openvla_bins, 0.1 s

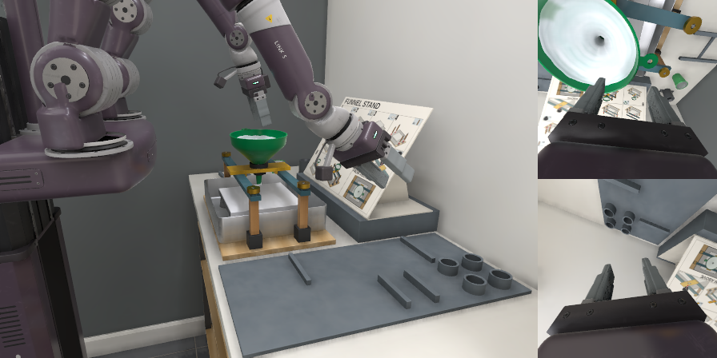R 240 -4 662, 76 58 30, -49 19 85, 50. L -21 -174 988, 25 87 42, -28 -35 89, 74. Base. Camera 406, -1 -96 -30

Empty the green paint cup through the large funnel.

128 128 128 128 128 128 137 128 122 148 125 118 125 202 128 128 128
